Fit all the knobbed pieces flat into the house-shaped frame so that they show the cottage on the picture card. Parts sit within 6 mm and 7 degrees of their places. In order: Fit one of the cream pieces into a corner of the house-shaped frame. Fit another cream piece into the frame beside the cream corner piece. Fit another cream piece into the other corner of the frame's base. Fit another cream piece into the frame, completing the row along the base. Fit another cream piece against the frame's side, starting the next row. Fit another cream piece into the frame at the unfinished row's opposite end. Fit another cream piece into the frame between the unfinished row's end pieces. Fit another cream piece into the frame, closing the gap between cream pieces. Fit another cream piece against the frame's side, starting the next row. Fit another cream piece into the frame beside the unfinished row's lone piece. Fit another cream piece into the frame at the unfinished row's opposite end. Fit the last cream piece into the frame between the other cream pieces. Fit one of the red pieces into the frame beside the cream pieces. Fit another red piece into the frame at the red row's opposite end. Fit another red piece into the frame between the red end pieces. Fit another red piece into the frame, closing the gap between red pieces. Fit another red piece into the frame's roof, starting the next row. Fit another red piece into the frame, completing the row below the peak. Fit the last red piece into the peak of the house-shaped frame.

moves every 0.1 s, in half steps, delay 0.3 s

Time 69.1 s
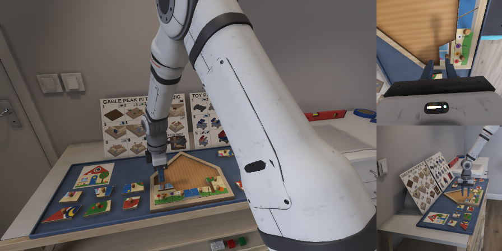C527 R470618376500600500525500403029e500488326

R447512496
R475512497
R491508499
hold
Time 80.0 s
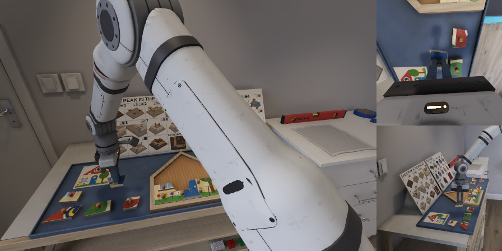C527 R439614371499600500523500403011e487492321

R615500508500502500500
R617500507
R615498508499502498500
R606500507
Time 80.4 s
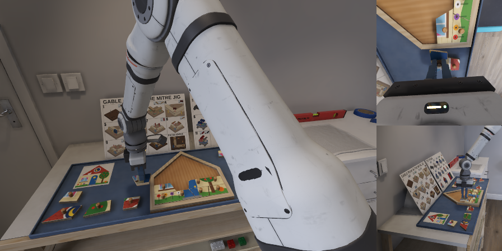C527 R459614372500600500522500403011e496487322

R593502506
R566508504
R540512503
R516516502
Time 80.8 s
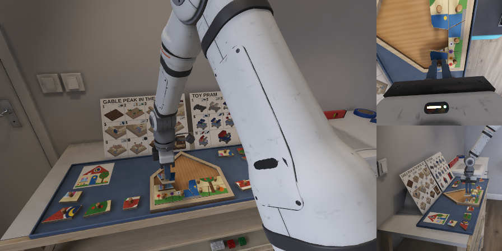C527 R482614374499600500521500402011e507482323

R504516500
R500510500
R499506498
hold
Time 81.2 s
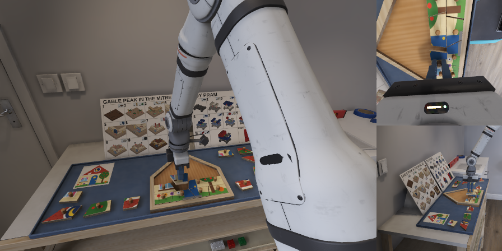C527 R491616374500600500521500402011e512482325

hold
hold
R500512500
R500524500
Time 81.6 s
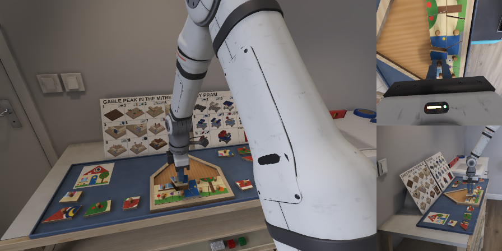C527 R491618374500600500521500402011e511483326

R500530500
R500526500
R501520497
R501514497
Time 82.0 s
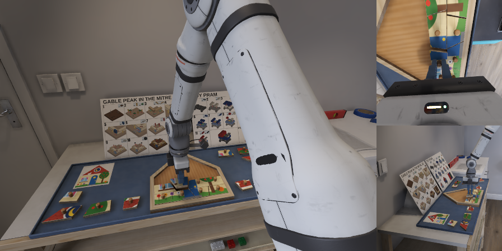C527 R491621374500600500521500402011e511484328

R500510500
R500508500
R500506500
hold
